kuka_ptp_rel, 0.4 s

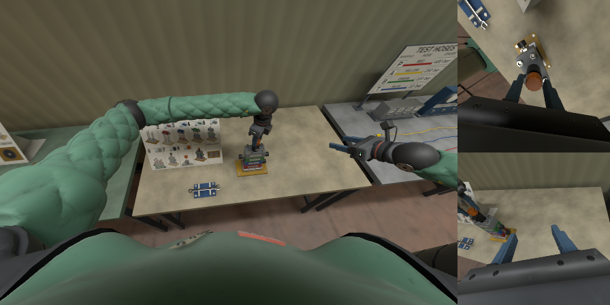R joints 82 104 -108 138 -131 17 25, 527 -450 318, 72 39 -57, 48 -88 0, 70. L joints 68 18 -84 113 -110 97 147, 582 -128 257, 0 0 -100, 82 -57 0, 39. Torso joints 862. Base. Head 1 55. Camera 132 -6 809, 57 1 -82, 2 -100 0

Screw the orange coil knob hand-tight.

L: PTP_REL {A1 -1.06, A2 -0.12, A3 1.08, A4 -0.07, A5 -0.57, A6 0.94, A7 9.86}
